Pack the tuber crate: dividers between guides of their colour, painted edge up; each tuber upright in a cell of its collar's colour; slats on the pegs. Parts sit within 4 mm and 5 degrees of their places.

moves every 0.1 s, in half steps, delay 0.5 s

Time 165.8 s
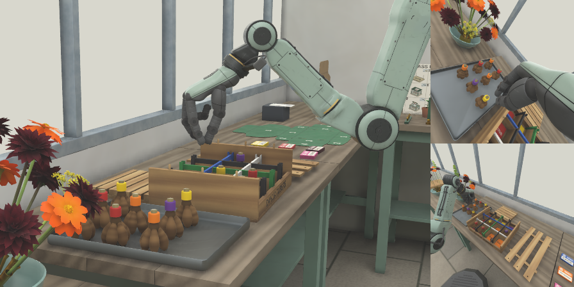C512 R497567589499600499400499493000t520548649i531562650m508562650r487548579e596562596

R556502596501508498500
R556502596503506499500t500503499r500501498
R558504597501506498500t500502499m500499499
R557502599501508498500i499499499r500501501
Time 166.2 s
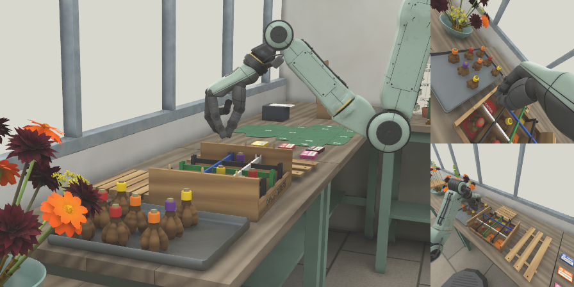C512 R510567610499600499400499498000t520550648i531561649m508561649r487548576e605564600

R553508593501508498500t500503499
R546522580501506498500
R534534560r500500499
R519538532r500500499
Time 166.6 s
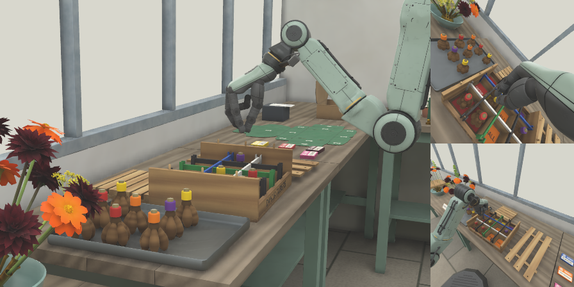C512 R522567631499600499400499503000t520549649i531561650m508561650r487549573e610565601

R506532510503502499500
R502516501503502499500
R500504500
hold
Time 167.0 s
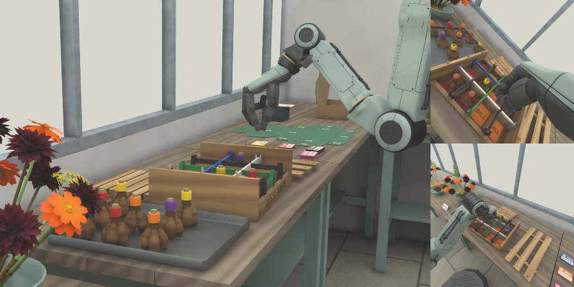C512 R532571648499600499400499507000t519549648i530561650m508561649r487550574e613565603

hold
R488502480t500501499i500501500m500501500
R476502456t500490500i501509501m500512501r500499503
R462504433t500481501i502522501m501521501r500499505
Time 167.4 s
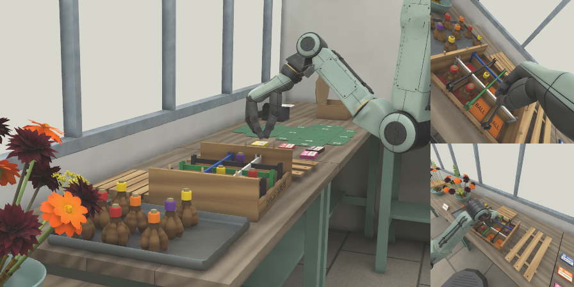C512 R533576650499600500400499508000t519549648i530561650m508561649r487550573e615565601

R453504417t500474501i501525500m500524500r500499506
R449506411i499515499m499517500
R448506410i499510500m499510500
R448506408i499505500
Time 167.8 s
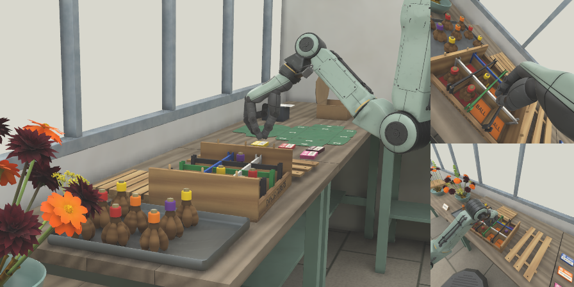C512 R530576645500600500400500508000t520547648i531564650m508565650r487549574e615565600

R448504408
R447506407
R447506407
R448506410
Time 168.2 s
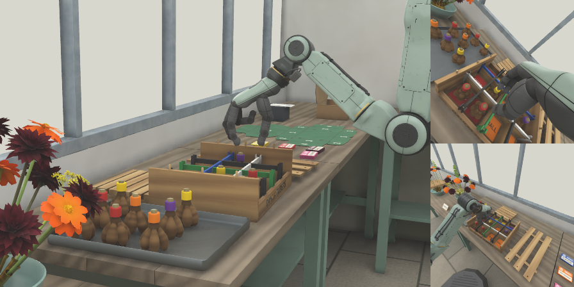C512 R519577627500600500400500508047t519522649i531588650m508590650r487548580e616565597

R448506410
R448506408
R448504408
R446504409
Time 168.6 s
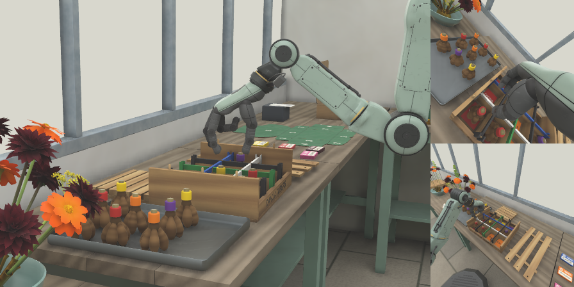C512 R508579606500600501400500508051t519521649i531591650m508591650r487548580e611565597

R448506410
R448506408
R448506408498498499500
R448506410
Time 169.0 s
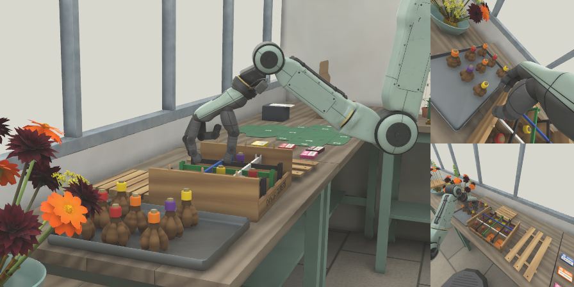C512 R496580586500600500400500509051t519521649i530591650m508591650r487548580e602564594

R448506413
R451504416499500502500
R457504426
R468502445
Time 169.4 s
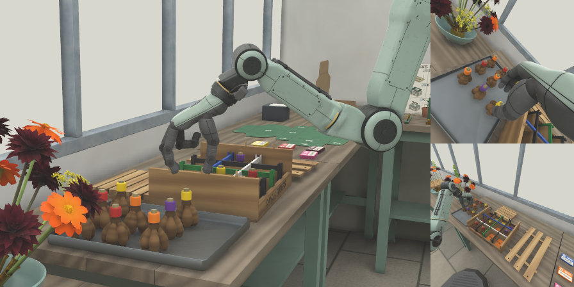C512 R484581566501600500400501508051t519521649i530591650m508591650r487548580e590560588

R480502465
R490500484
hold
hold
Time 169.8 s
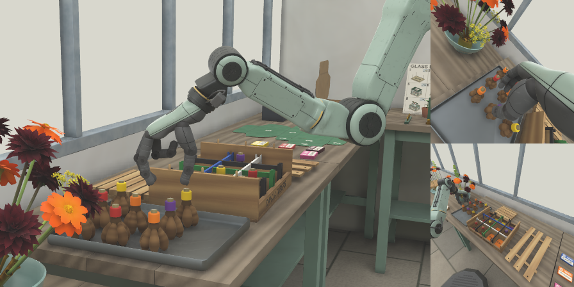C512 R474583548501600500400501508051t519521649i530591650m508591650r487548580e579555580

hold
R497516496t500504500i500498500m500498500
R495532493t500507500i500495500m500495500
R497546492m500495500
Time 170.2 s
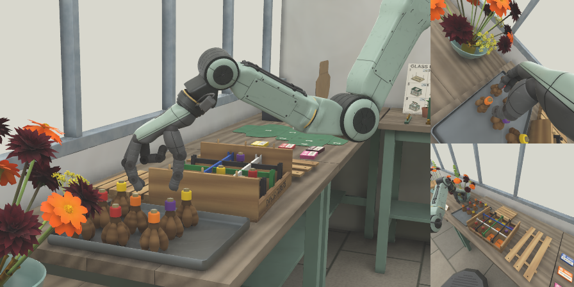C512 R471583543500600500400500508051t519521649i530591650m508591650r487548580e576554577

R498552495t500505500i500495500m500495500
R499552497t500505500i500495500m500495500
R499544497i500495500m500495500
R501530498t500505500i500495500m500495500
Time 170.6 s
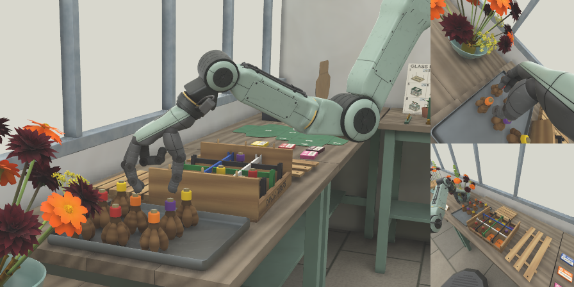C512 R470586542500600500400500508045t520525649i530589650m508589650r487548580e576554577

R500518500t500505500i500495500m500495500
R500508500t500505500i500495500m500495500
Rt500505500i500495500m500494500
Rt500505500i500495500m500494500
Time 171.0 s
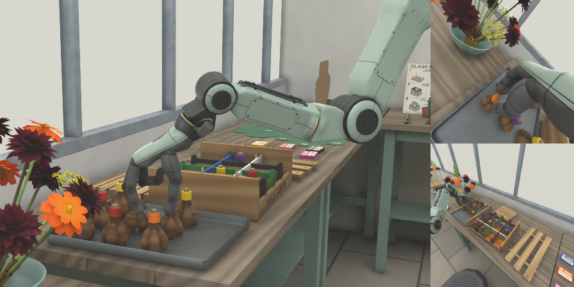C512 R470597541501600500400501508032t520531649i530582650m508582650r487548580e578555578

Rt500505500i500495500m500494500
Rt500500499i500500499m500497500
Rt500506498i500497499m500498499r500500499
R500498500t501511497i499496499m500497498r500500497
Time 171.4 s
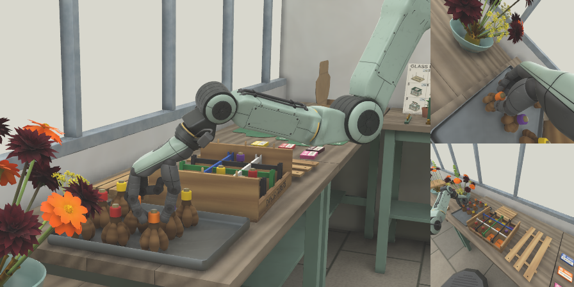C512 R470600541500600500400500508020t520537649i530576650m508576650r487548580e578555578

Rr500500496
Rt501509498i499495499m500497498r500500496
R500494500r500500497
R500484500r500500497
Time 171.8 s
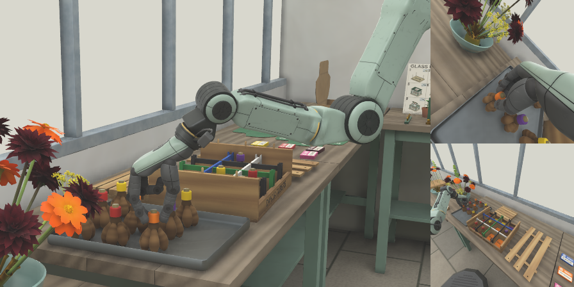C512 R470600541500600500400500508017t520537649i531575650m508572651r487548580e578555578

R500466500i499495498r500500497
R500446500r500501497
R499420502r500501497
R502400505t501510497i499494498m500496498r500501497
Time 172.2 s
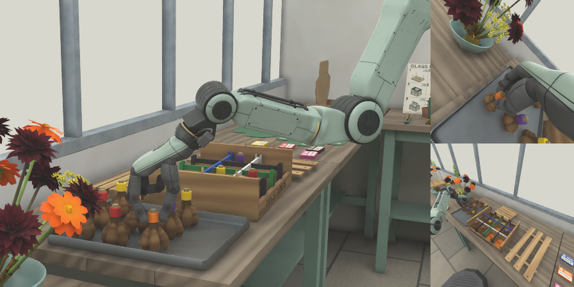C512 R470599541500600500400500508015t520539649i531575651m508572650r487548575e578555578

R513398523t501511497i499493498m500495498r500501497
R524410544r500501498
R539438568r500502499
R550466587
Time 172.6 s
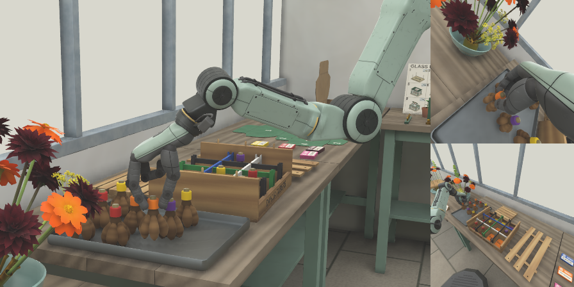C512 R470587541500600500400500508015t520539649i531575650m508572650r487549571e576554577

R555486598
R555498598
R555502598
R557502599
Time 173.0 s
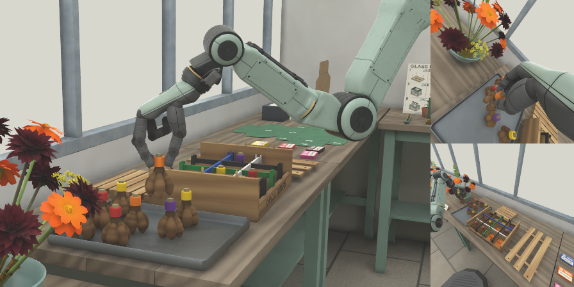C512 R475568550499600500400499508015t520539649i531574650m508572649r487551568e576554579

R557502599
R557504599
R555502598
R555502598
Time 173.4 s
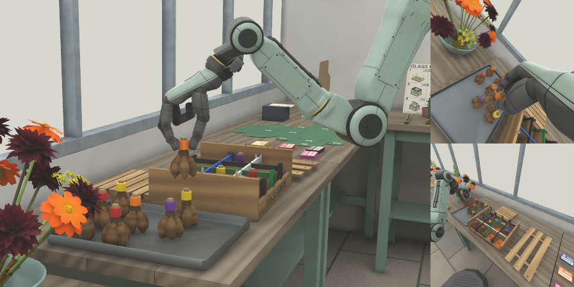C512 R487567571499600499400500508015t520539649i531574650m508572650r487552568e586559589

R555502598
R556502596
R556502596
R553502597
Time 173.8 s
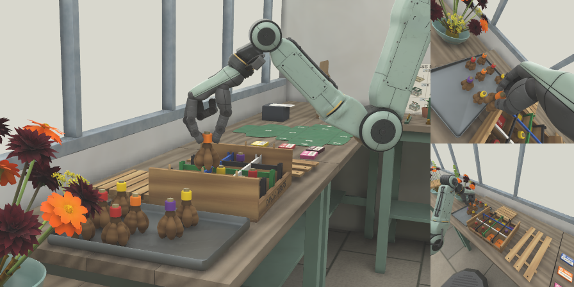C512 R499567592500600499400500508015t520539649i531574650m508572649r487552568e598563596

R553500597
R554500596
R554500596
R554504596
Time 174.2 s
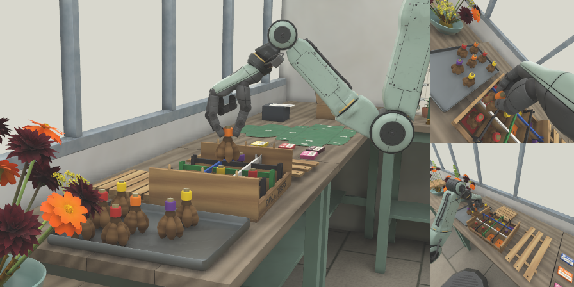C512 R512567613500600499400500508015t520539649i531574650m508572649r487552568e607564599

R548516586
R538528571
R523536543
R510536516
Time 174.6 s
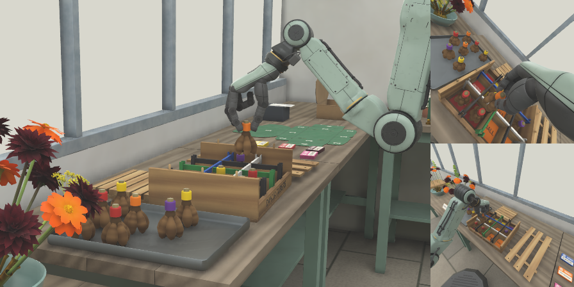C512 R524567634499600499400500508015t520539649i531574650m508572649r487552568e611565602

R504522502
R500506500
hold
hold
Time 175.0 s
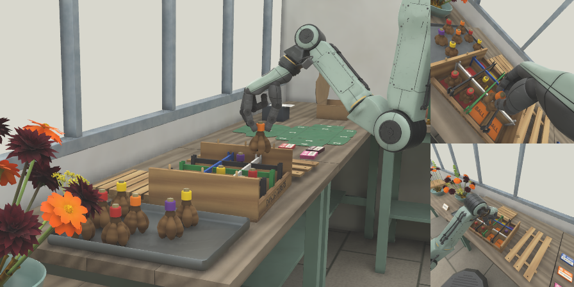C512 R532572650500600499400500508015t520539649i531574650m508572649r487552568e613565603

R500520500
R500542500
R503566499
R502580501
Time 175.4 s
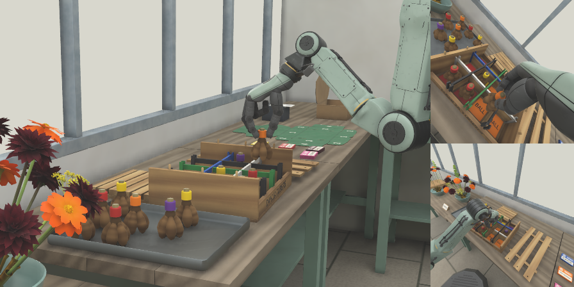C512 R533575650500600500400500508015t520539649i531574650m508572649r487552568e614565601

R500576500
R500560500
R501540498
R501522498
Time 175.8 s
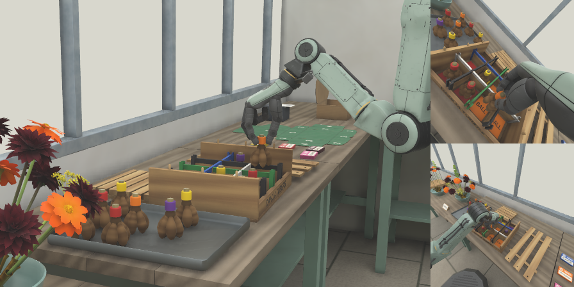C512 R533584650501600500400501508015t520539649i531574650m508572649r487552568e617565598

R500508500t502512497m500496499
hold
hold
R500500500t501506498i499496499m500498499
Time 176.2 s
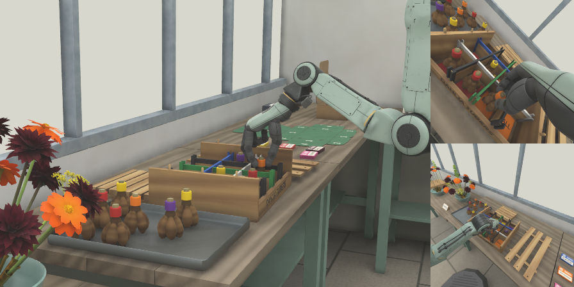C512 R533598650501600500400501508015t520539649i531574650m508572649r487552568e621565594

R500502500t500499500i500499500m500500499
Ri500501500
Rm500501500
Rt500499500i500501500
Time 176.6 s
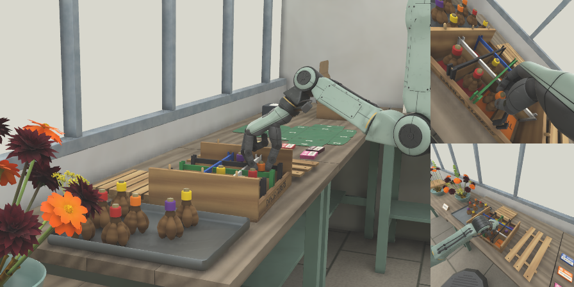C512 R533599650500600500400500508015t520540649i531575650m508572650r487552568e621565594

Ri500501500m500502500
R501496498t500495500i500505500m500506500r500500501
R501488498t500492500i500508500m500510500r500498505
R500470500t500490500i500510500m500511500r500497508
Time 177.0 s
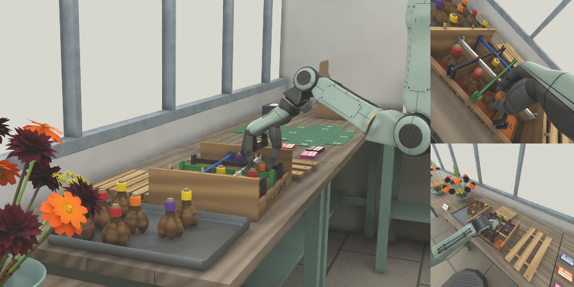C512 R533599650500600500400500508018t520538649i531576650m508573649r487552568e621565594

R496452498t500490500i500510500m500510500r500497508
R483434480t500492500i500508500m500508500r500499506
R468430457i500504500
R453454433500500500500r500500502
R441484418
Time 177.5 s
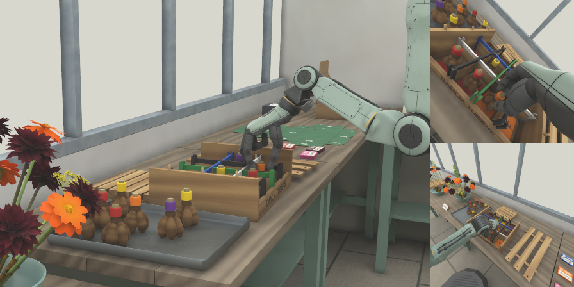C512 R533597650500600500400500508032t519531649i531583650m508581650r487550571e621565594

R435498412
R435500412
R435500412
R435500412
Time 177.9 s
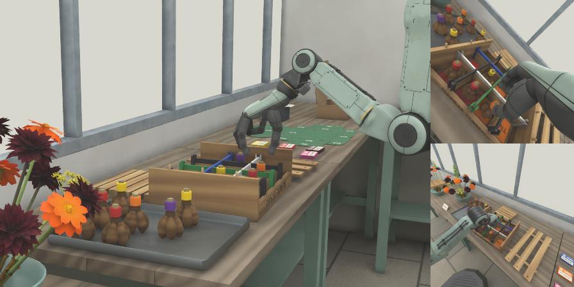C512 R528583644500600500400500508050t519522649i531592650m508591650r487548579e618565597

R436500411
R436500411
R435500412
R437500413
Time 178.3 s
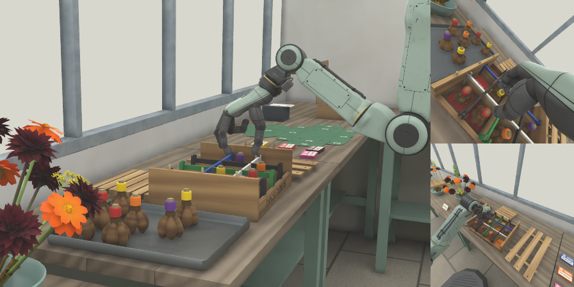C512 R514583625501600501400501508051t519522649i531592650m508591650r487548579e614565598

R440500420
R446500427
R459500445
R474500464
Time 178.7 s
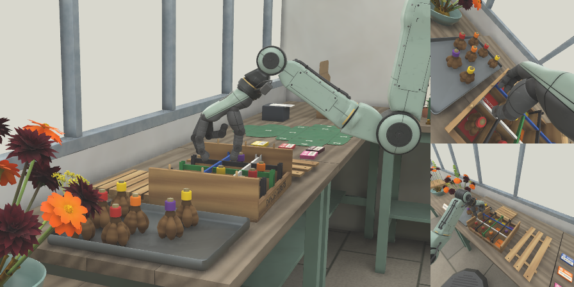C512 R500582605501600501400501508051t519522649i531592650m508591650r487548579e604564597

R489500483
R497500496499500502500
hold
hold
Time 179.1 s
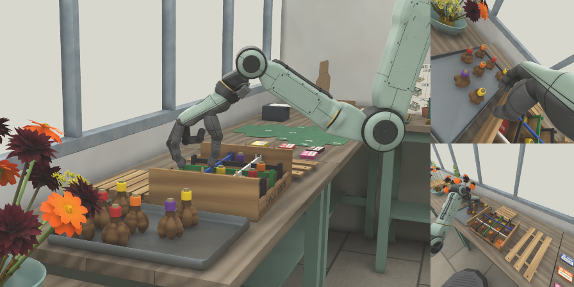C512 R487583588501600500400500508051t519522649i531592650m508591650r487548579e594562594

R501516494t500503500i500497500m500499500
R500532487t500506500i500494500m500495500
R501546485t500506500i500494500
R500554487t500505500i500494500m500495500
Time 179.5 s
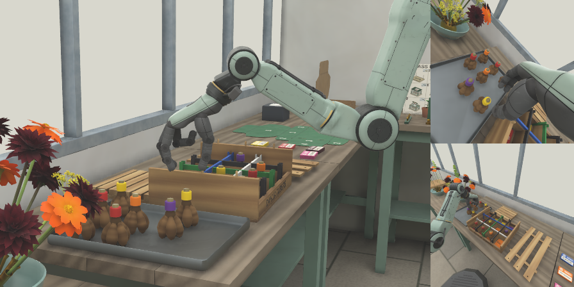C512 R485583585500600500400500508051t519522649i531592650m508591650r487548579e593562594

R499552493t500505500i500494500m500495500
R499544497t500505500i500494500m500495500
R500530500t500505500i500494500m500495500
R502520501t500505499i500494499m500495500
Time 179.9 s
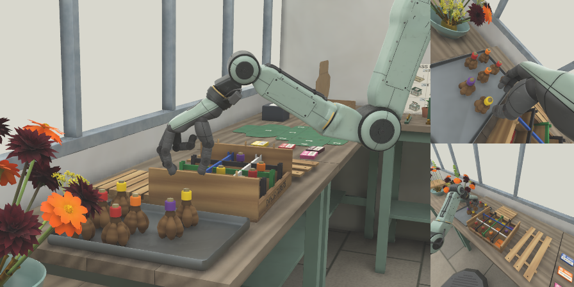C512 R484587583500600500400500508043t519526649i531587650m508588650r487548579e595562593

Rt500505499i500494499m500495500
Rt500504500i500495500m500495500
Ri500496500m500495500
Rt500498500i499501500m500495500
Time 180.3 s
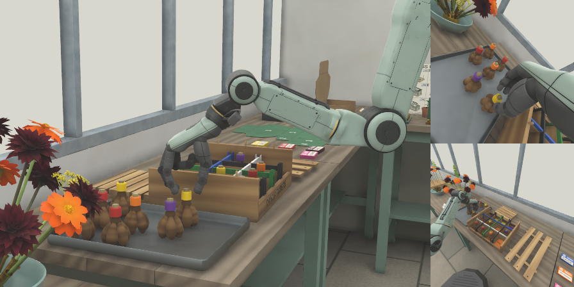C512 R484598582500600500400500508030t520532649i531580650m508582650r487548579e598563593

Rm500495500
Rm500495500
Rt500502500m500500499
R500498500t500506499i500498500m500499499r500500499
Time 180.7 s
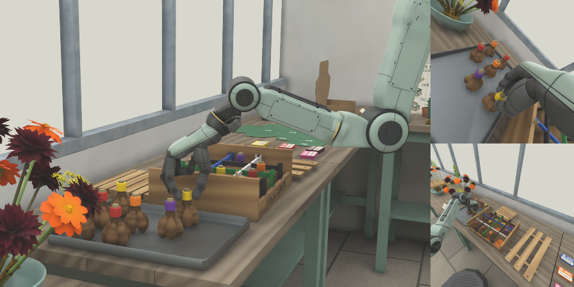C512 R485599582500600500400500508019t520536649i531574650m508575650r487548579e598563593

Rt500507499i500497499r500500497
Rt500505499r500500496
Rt500505499i500497499m500497499r500500496
R500494500t500506498i500496499m499496498r500500497
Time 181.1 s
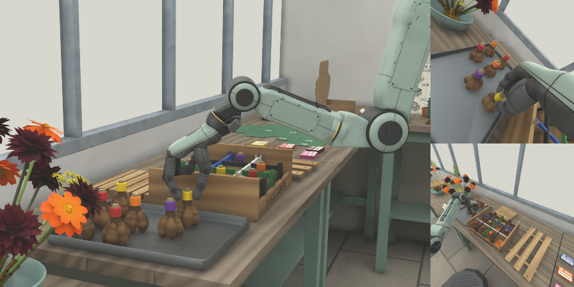C512 R485599582500600500400500508020t520534649i530575650m508570650r487548579e598563593

R500484500t501507498r500500497
R500468500i499496499r500501497
R500448500m500497499r500501497
R500422500498500499500t501507498r500501497
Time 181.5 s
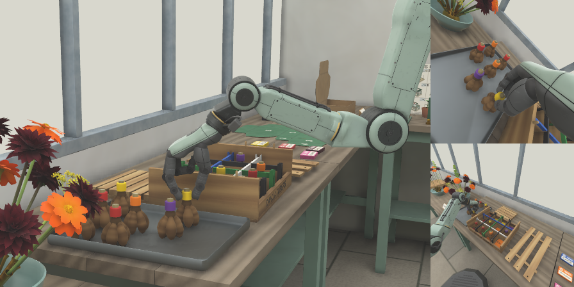C512 R485599582500600500400500508017t520537649i531574650m508571650r487548576e598563593

R500402504t501508498i499495499m500497499r500501497
R500400522t500509498i499494499m500496499
R498410546t500510498i499494498r500501498
R499436576i499494498r500502499
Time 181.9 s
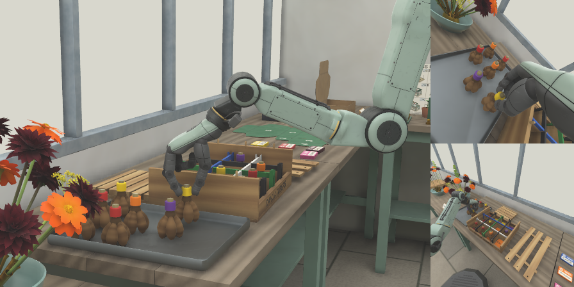C512 R485594582499600500400499508015t520537648i531574650m508570649r487549572e597563593

R499462598
R499484607t501510497
R496494608
R499502607
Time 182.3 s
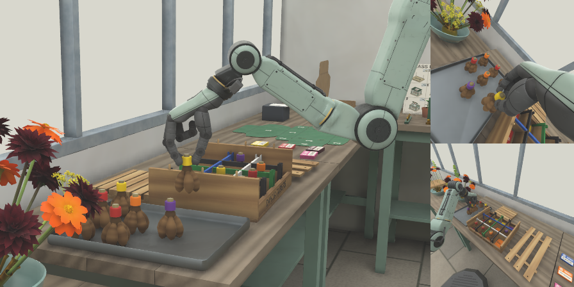C512 R485574585499600499400499508015t520538648i531573650m508569649r487550568e588560594

R499502607
R498502609
R499502607
R499516594
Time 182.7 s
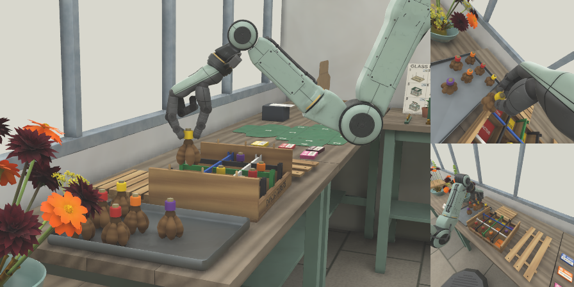C512 R484567606500600499400500508015t519538648i531573650m508570649r487552568e584559601

R499530576502500501500
R499536545
R500534518
R501522503
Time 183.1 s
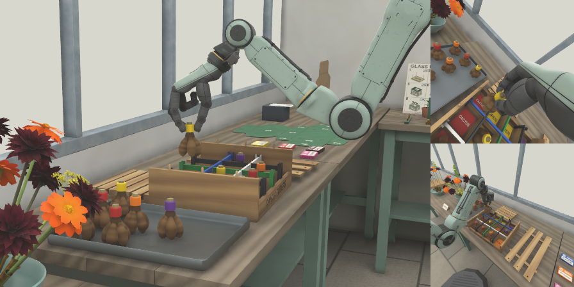C512 R484567630500600499400500508015t519538648i531573650m508570649r487552568e582557610

Rt501506499i499495499m500498499
hold
hold
R498518499t501507498
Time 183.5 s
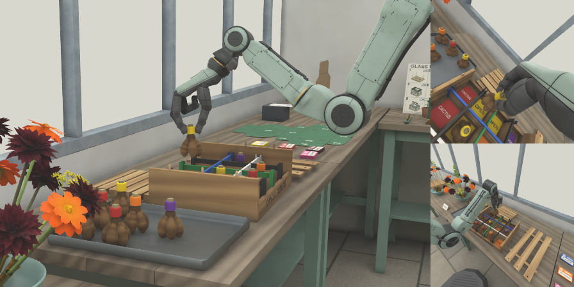C512 R484574644500600499400500508015t519538648i531573650m508570649r487552568e583557614

R498540499
R499564497
R501578498502500501500
R503576499
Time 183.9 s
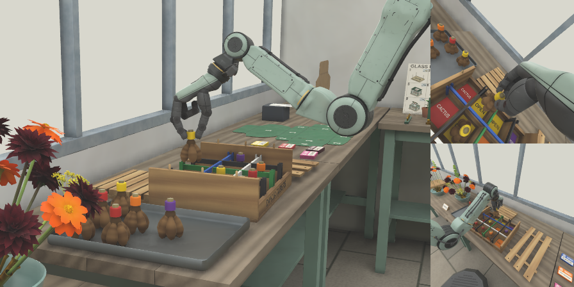C512 R484576644500600499400500508015t519537649i531573650m508570649r487552568e584557613

R500560500t501509498i499494498m500497499
R500538500t501510498
R500520500t501511497
R500508500
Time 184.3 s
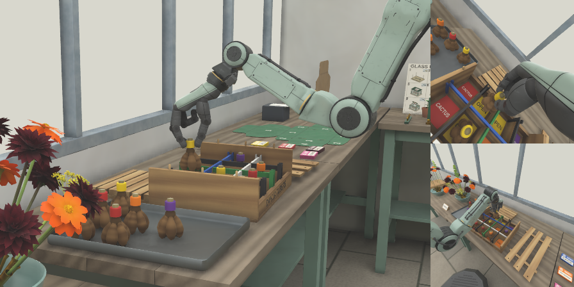C512 R484586644500600499400500508015t520537648i531573650m508570649r487552568e588559611

Rt500507498i499495498m500498499
hold
hold
R500502500t501505499i499496499m500499500
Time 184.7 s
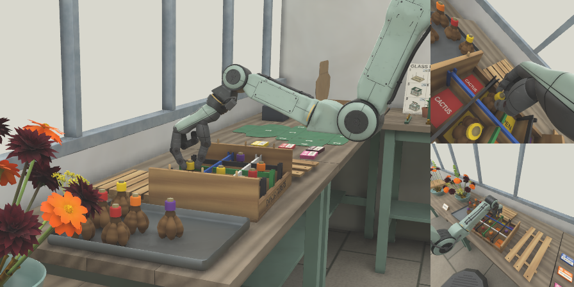C512 R484598644500600500400500508015t520538649i531573650m508570649r487552568e590560610

Rt500502500i500499500
Rt501500500i500501500m500501500
Rt500500499
Rt500499500i500501500m500501500
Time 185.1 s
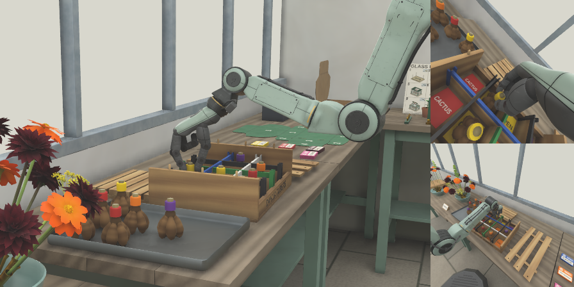C512 R484598644500600500400500508015t519537648i530573650m508570649r487552568e590560610

Rt500499500i500501500m500502500
R500496500t500497500i500503500m500504500
R500490500t500494500i500507500m500509500r500498503
R500472500t500491500i500509500m500512500r500499506
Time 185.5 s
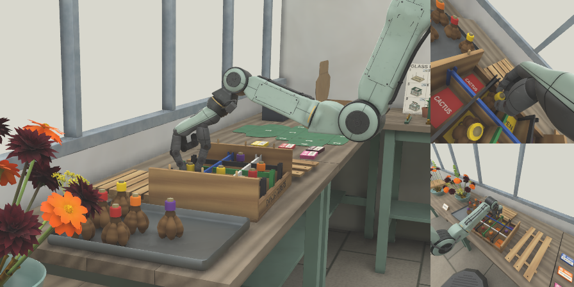C512 R484598644500600500400500508018t519536648i531574650m508571649r487552568e590560610

R499454497t500490500i500511500m500513500r500499506
R490436479t500491500i500510500m500511500r500499507
R483430455t500495500r500498505
R474452428r500498504
R467482411
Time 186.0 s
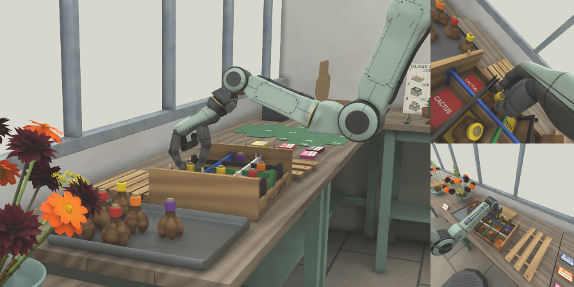C512 R484597644500600500400500508029t519531649i531580650m508578649r487551570e590560610

R465496403r500500502
R464500400
R464500400
R465500403
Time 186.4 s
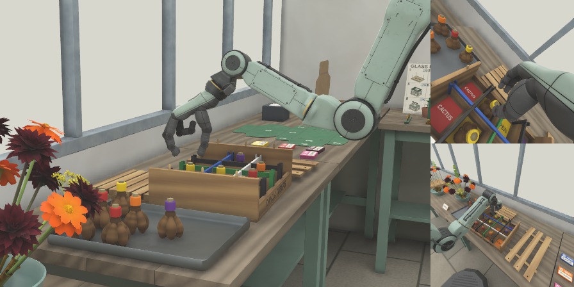C512 R481583637499600500400499508050t519521649i531591650m508590649r487549578e586559609

R465500403
R465500403
R465500403
R465500403
